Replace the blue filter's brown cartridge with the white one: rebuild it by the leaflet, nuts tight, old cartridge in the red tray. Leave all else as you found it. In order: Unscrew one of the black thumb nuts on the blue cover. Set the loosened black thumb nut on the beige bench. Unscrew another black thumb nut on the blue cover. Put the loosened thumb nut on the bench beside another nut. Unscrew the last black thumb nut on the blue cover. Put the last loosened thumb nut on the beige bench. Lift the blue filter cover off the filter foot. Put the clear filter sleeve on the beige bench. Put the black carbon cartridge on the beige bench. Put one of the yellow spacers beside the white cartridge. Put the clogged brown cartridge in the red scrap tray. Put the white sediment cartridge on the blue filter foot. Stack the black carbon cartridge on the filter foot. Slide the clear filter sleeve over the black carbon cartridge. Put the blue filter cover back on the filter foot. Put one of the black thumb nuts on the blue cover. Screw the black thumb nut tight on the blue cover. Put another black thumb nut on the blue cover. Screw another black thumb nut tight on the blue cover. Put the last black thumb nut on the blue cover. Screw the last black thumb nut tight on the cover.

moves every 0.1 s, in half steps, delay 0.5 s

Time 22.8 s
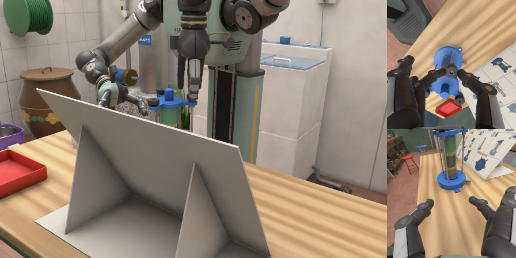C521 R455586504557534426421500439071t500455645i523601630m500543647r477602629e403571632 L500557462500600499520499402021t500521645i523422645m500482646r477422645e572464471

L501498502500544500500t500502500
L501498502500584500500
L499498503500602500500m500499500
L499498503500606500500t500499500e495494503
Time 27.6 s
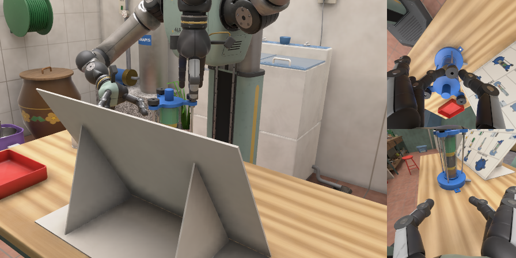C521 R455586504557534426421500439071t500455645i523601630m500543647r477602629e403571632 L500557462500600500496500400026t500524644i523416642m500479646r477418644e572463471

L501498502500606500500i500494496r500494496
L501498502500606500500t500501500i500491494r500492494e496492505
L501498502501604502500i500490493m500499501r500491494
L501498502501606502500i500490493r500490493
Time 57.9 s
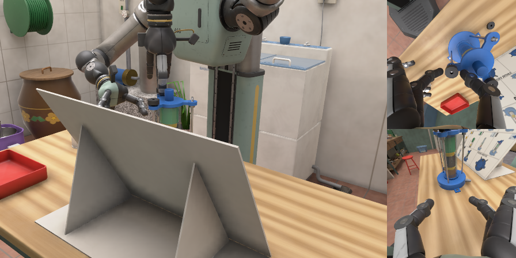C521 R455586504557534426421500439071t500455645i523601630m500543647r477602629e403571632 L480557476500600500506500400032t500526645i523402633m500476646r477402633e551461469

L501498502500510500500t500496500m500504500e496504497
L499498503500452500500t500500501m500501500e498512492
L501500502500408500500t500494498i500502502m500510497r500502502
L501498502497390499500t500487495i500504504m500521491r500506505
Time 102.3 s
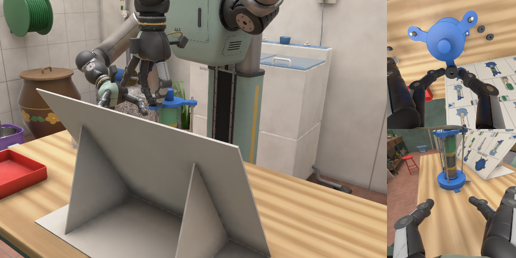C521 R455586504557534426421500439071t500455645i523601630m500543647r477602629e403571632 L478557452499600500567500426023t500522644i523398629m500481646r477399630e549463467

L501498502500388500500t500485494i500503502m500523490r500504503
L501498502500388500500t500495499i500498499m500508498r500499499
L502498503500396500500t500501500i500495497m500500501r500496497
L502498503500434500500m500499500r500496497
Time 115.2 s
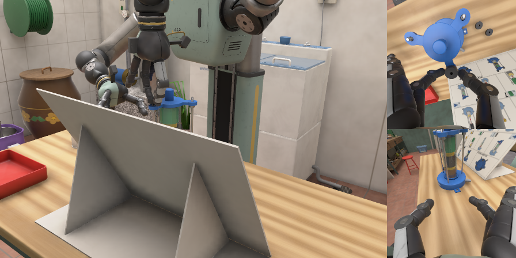C521 R455586504557534426421500439071t500455645i523601630m500543647r477602629e403571632 L478557452500600500553500415025t500522645i523401633m500480647r477401633e549463467

L501498502500388500500i500504503
L502498503500390500500t500493498i500501501m500511496r500501501
L502498503500390500500t500499500i500496497m500502500r500496498
L502498503500406500500t500501500m500499500r500496497
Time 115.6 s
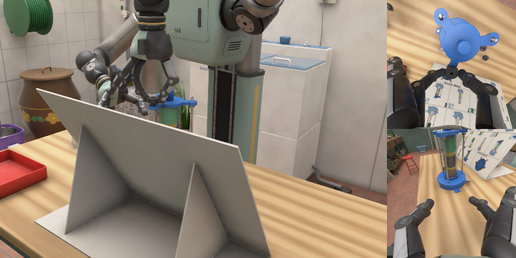C521 R455586504557534426421500439071t500455645i523601630m500543647r477602629e403571632 L477557452500600500597500475021t500521644i523405636m500482646r477404635e550466465

L501498502500448500500
L501498502500500500500t500501500m500500499
L501498502500558500500t500501500m500500499
L502498503500596500500t500503500m500498500
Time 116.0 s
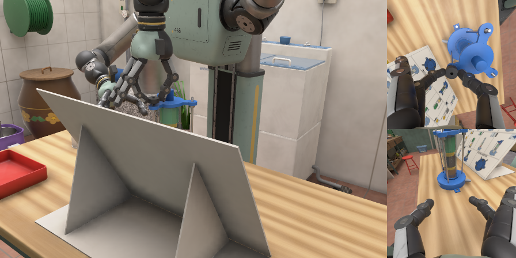C521 R455586504557534426421500439071t500455645i523601630m500543647r477602629e403571632 L477557452500600500584500554021t500521644i523411640m500482646r477410639e550468463

L502498503500610500500
L501498502500610500500t500501499
L501498502500610500500
L501498502500610500500t500499500i500495496m500499500r500495497e495488507
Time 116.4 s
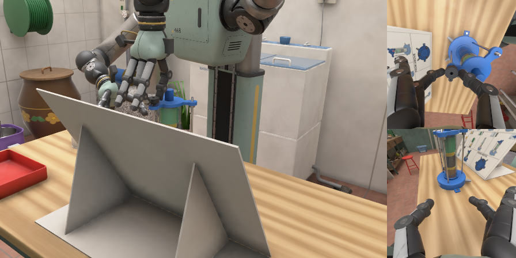C521 R455586504557534426421500439071t500455645i523601630m500543647r477602629e403571632 L478557452500600500557500582025t500523645i523410640m500480646r477410639e550469463

L501498502500610500500t500501500i500492494m500498500
L501498502500610500500t500499501i500487490m500502500r500488490
L499498503501612502500t500497501m500504501e495490507
L501498502500594500500e500506496
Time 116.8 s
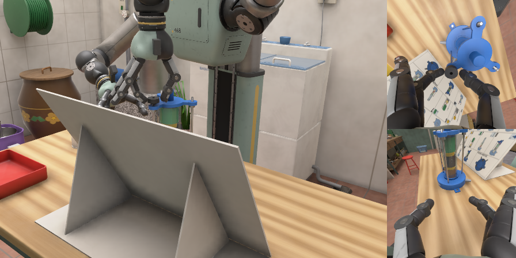C521 R455586504557534426421500439071t500455645i523601630m500543647r477602629e403571632 L478557452500600500598500520029t500525645i523410640m500478646r477410639e549465465

L501498502500552500500t500496500m500505500
L501500502500498500500t500498500m500504499
L501498502500442500500t500493498i500500499m500511496r500503502
L501498502500404500500t500489496i500504503m500518493r500506505
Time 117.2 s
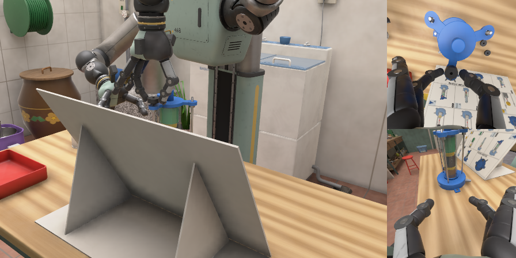C521 R455586504557534426421500439071t500455645i523601630m500543647r477602629e403571632 L478557452500600500581500441030t500525644i523406636m500477646r477405636e548462468

L501498502498390501500t500488495i500507505m500519492r500506505
L501498502498388501500t500487495i500506505m500520492r500506505
L501498502500388500500i500504503r500506505
L501498502500390500500r500507505
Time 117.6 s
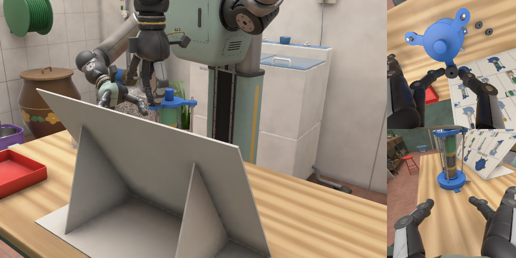C521 R455586504557534426421500439071t500455645i523601630m500543647r477602629e403571632 L478557452500600500552500415024t500522645i523399631m500480647r477398629e549463467

L501498502500390500500t500488496i500501501r500507504
L502498503500390500500r500507504
L502498503500390500500r500507504
L502498503500406500500r500507504
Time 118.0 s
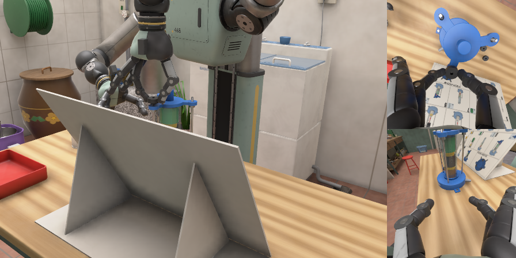C521 R455586504557534426421500439071t500455645i523601630m500543647r477602629e403571632 L478557452499600500597501475020t500520644i523409638m500482646r477404634e550466465

L501496502500448500500r500507504
L501494502500484500500
L502494503r500504502
hold
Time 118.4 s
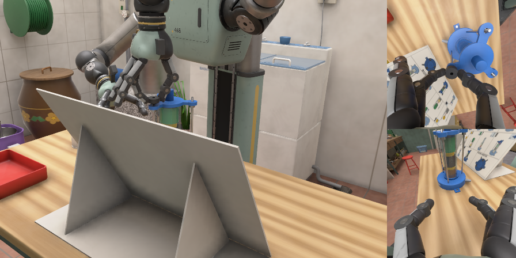C521 R455586504557534426421500439071t500455645i523601630m500543647r477602629e403571632 L478557452499600500584500555020t500520644i523411640m500482646r477412640e550468464

hold
L501494502
L501488502500502500500
L504484500500504500500e498486508
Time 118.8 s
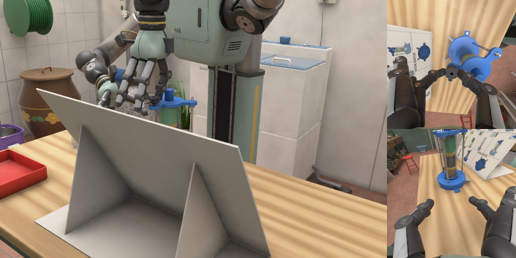C521 R455586504557534426421500439071t500455645i523601630m500543647r477602629e403571632 L478556452499600500553500585020t500520644i523411640m500482646r477420644e550469463

L510484494500508500500e500482512
L516494484500518500500e506484510
L526508476500526500500e512496505
L532520471500532500500
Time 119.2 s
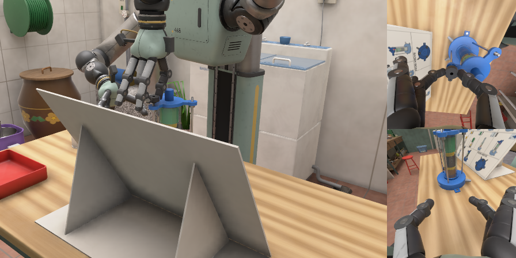C521 R455586504557534426421500439071t500455645i523601630m500543647r477602629e403571632 L478556452499600500553500585020t500520644i523411640m500482646r477422645e550469463

L536528466500536500500
L534536467498540501500
L534540470498540501500
L532540471500538500500
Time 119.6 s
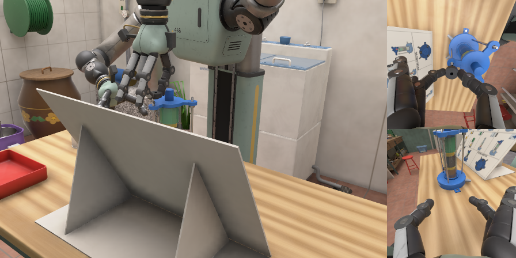C521 R455586504557534426421500439071t500455645i523601630m500543647r477602629e403571632 L480554450500600500559500581020t500520644i523411640m500482646r477422645e552466465

L532540471500538500500
L532542471499538498500
L530542472498538501500
L530542472498538501500
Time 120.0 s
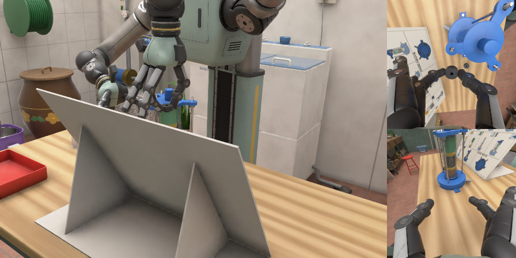C521 R455586504557534426421500439071t500455645i523601630m500543647r477602629e403571632 L486560443499600500578500562020t500520644i523411640m500482646r477422645e556468464

L532542471500540500500
L532542471500540500500
L532540471498538501500
L532540471498538501500
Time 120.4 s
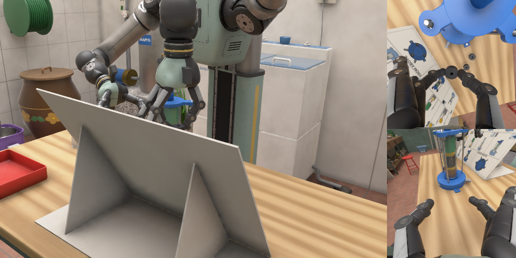C521 R455586504557534426421500439071t500455645i523601630m500543647r477602629e403571632 L493569436500600500593500537020t500520644i523411640m500482646r477422645e559472462

L532542471500538500500
L530542472500538500500
L530540472498538501500
L530540472498538501500
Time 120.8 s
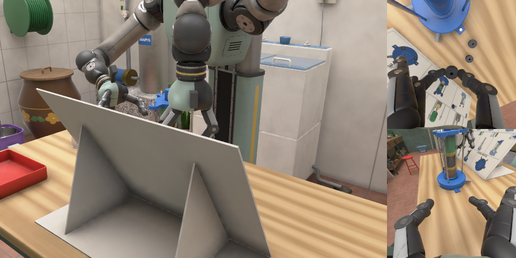C521 R455586504557534426421500439071t500455645i523601630m500543647r477602629e403571632 L500579429500600500600500509020t500520644i523411640m500482646r477422645e561476461

L528540473498538501500
L526538476499532498500
L521538484499526498500
L513532490498516501500
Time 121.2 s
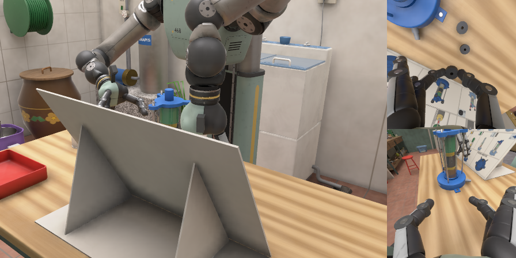C521 R455586504557534426421500439071t500455645i523601630m500543647r477602629e403571632 L507589422500600501598501480020t500520644i523411640m500482646r477422645e562479459

L507526496498508501500t500491497m500515495
L503518501t500497499m500505498
L501510502t500501500m500499500
L501502502500500500500
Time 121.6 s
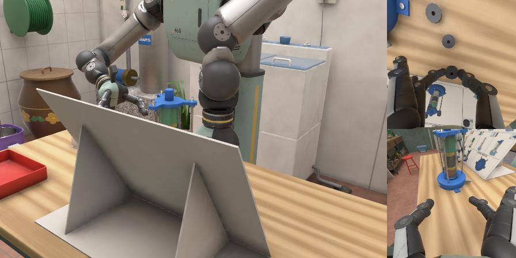C521 R455586504557534426421500439071t500455645i523601630m500543647r477602629e403571632 L513598416500600500589500454020t500520644i523411640m500482646r477422645e561483457

L499498503t500501500
Lt500501500m500499500
Lt500503500m500498500
Lt500506500i500496497m500494500r500492496
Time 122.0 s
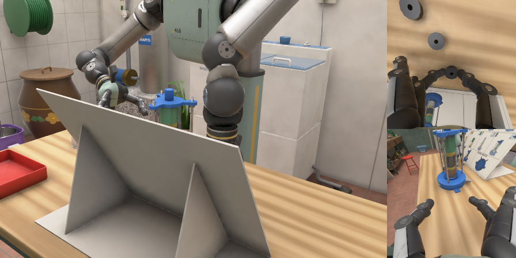C521 R455586504557534426421500439071t500455645i523601630m500543647r477602629e403571632 L515604414500600500585500447021t500520644i523411640m500482647r477422645e559486456

Lt500506500i500493495r500486492
Lt500503500i500493495r500486492
Li500493494r500487491
L501496502i500495495r500488491
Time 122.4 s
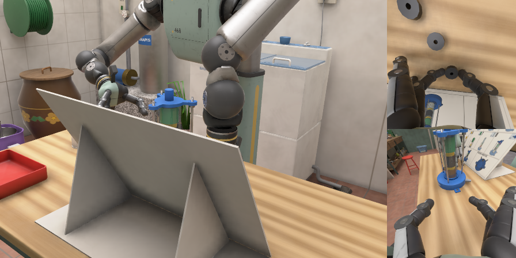C521 R455586504557534426421500439071t500455645i523601630m500543647r477602629e403571632 L514605414500600500585500447024t500522645i523411640m500480647r477422645e559486456

L501490502
L499482503t500499500i500493494m500502500r500493495
L493466508500498500500t500498500i500493494m500504499r500497498
L485448515500494500500t500494499i500496496m500511497r500502502
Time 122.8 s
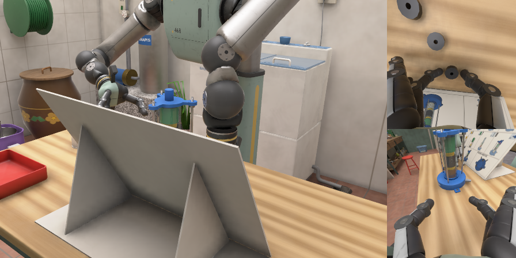C521 R455586504557534426421500439071t500455645i523601630m500543647r477602629e403571632 L514605414500600500585500447034t500527645i523405636m500475647r477411639e559486456

L474430524500492500500t500499500i500496497m500501500r500500499
L464416529500488500500i500496496m500498501r500499499
L455408534500484500500i500497498
L449406540500484500500i500496496r500496497
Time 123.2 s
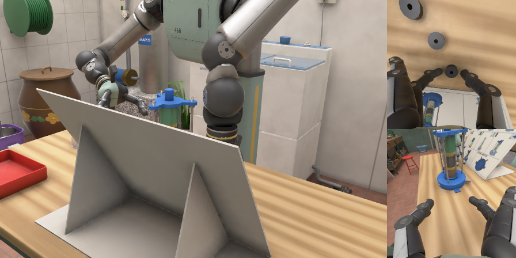C521 R455586504557534426421500439071t500455645i523601630m500543647r477602629e403571632 L514604414500600500585500447035t500527645i523404635m500474647r477399630e559485456

L449406540499484498500r500497497
L449406540502484499500i500498498r500499499
L451410543502484499500
L453414547500482500500
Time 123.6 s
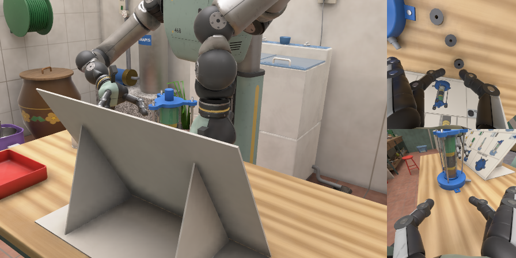C521 R455586504557534426421500439071t500455645i523601630m500543647r477602629e403571632 L509590418499600500588501452028t500525644i523401632m500479646r477400631e561479459

L461426561500482500500
L469440577502484499500
L478456592500484500500
L483470601500484500500e512490509
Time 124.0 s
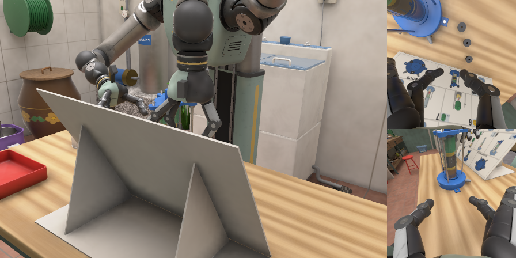C521 R455586504557534426421500439071t500455645i523601630m500543647r477602629e403571632 L498570426500600500593500463031t500525645i523398629m500477647r477397629e558469464

L488478598502484499500
L492482585502488499500
L495488560503492501500
L496492539501494502500
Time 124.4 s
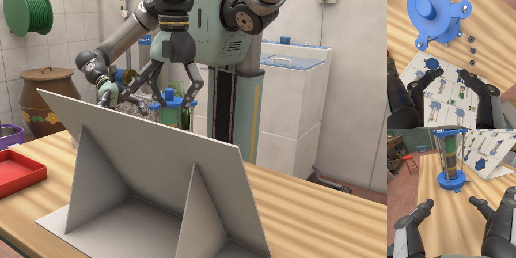C521 R455586504557534426421500439071t500455645i523601630m500543647r477602629e403571632 L489554439500600500597500476031t500525645i523397629m500477647r477398629e556461469

hold
L501498506
L501498502
hold
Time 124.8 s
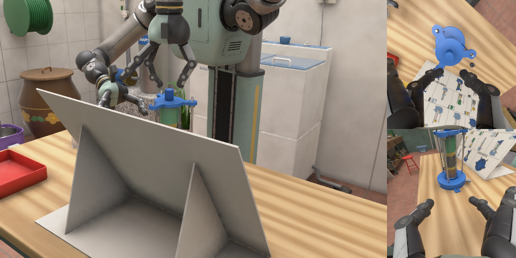C521 R455586504557534426421500439071t500455645i523601630m500543647r477602629e403571632 L487549459500600499599500487031t500525645i523397629m500477647r477398629e559458472

hold
hold
hold
L501512502
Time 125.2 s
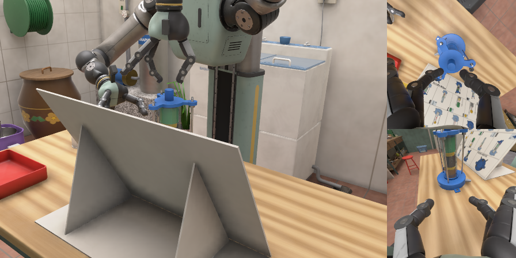C521 R455586504557534426421500439071t500455645i523601630m500543647r477602629e403571632 L486548464499600500599501489031t500525645i523397629m500477647r477398629e560458472

L500524500
L500532500
L501534502t500499500m500502500
L501528502t500496500m500505500
L501516502t500492500m500509500
L502506503t500490500m500505500
Lt500496501m500505500
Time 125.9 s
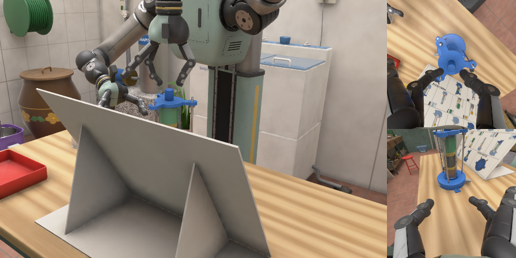C521 R455586504557534426421500439071t500455645i523601630m500543647r477602629e403571632 L486551463500600500599500489031t500525645i523397629m500477647r477398629e559459471

Lt500501500m500502499
Lt500494497i500503502m500514494r500502502
Lt500486493i500506505m500525488r500505504
Lt500480491i500506505m500531484r500506505
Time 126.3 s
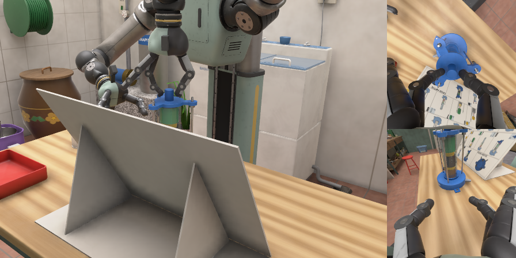C521 R455586504557534426421500439071t500455645i523601630m500543647r477602629e403571632 L486557463500600500599500489024t500523645i523397629m500481647r477398629e558461469

L501494502i500506505r500506505
L501488502i500506505m500529485r500506505
L501478502i500507505r500506505
L501470502i500507504r500507505
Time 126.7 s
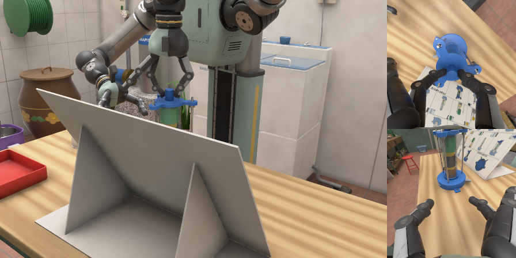C521 R455586504557534426421500439071t500455645i523601630m500543647r477602629e403571632 L486557463499600500599501489017t500519645i523399630m500484646r477398630e558461469

L504464500i500507504
L510462497i500507504
R506500494 L524468486i500507504r500502501
R514502483 L543476474i500507504r500502501
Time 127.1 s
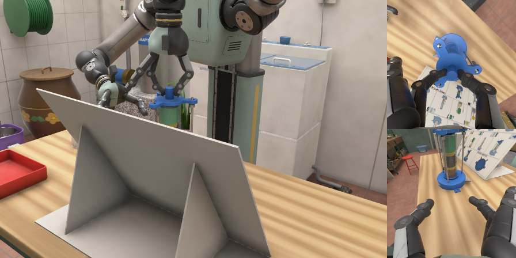C521 R455586504557534426421500439071t500455645i523601630m500543647r477602629e403571632 L486555463499600500599501489015t500518644i523406636m500485646r477405636e558461470

R524504469 L563486461i500507503r500503501e546504509
R535506456 L576492451r500504502e550500516
R543508446 L581494448r500504502e547490527
R548510442 L583494447501500497500r500505503e542492527
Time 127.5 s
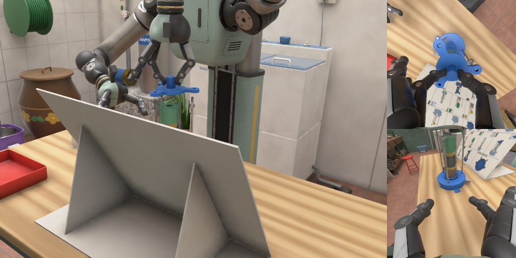C521 R455586504557534426421500439071t500455645i523601630m500543647r477602629e403571632 L487548462499600500599501489015t500518644i523414641m500485646r477411640e560458472

R545508445 L583494447e534490529
R537506452 L581496448e532492525
R525504468 L573494455
R517502481 L564494462e518496515
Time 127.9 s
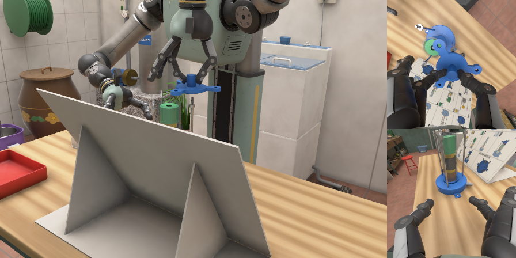C521 R461587496558534426421500439071t500455645i523601630m500543647r477602629e405573625 L501546453499600500599501489015t500518644i523422645m500485646r477415642e571459474

R508502493 L544496473e504488516
L526494485e495486512
R497498504 L511496496e496490505
Le496496500
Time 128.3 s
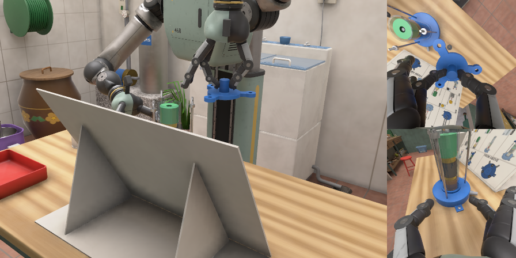C521 R470589484558534426421500439071t500455645i523601630m500543647r477602629e410577611 L519545441500600501599500489015t500518644i523423645m500485646r477419644e580458481

L501498502
hold
hold
hold
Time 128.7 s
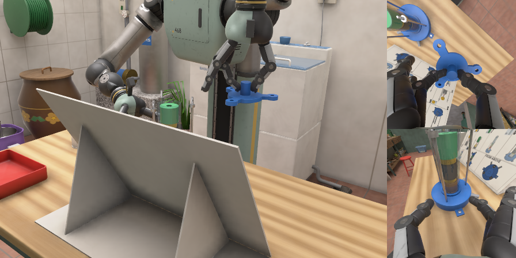C521 R471590482557534426421500439071t500455645i523601630m500543647r477602629e411577608 L527545435500600501599500489015t500518644i523423645m500485646r477419644e583456484

hold
hold
R500496504
L497496504
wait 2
Lt500480491m500528486
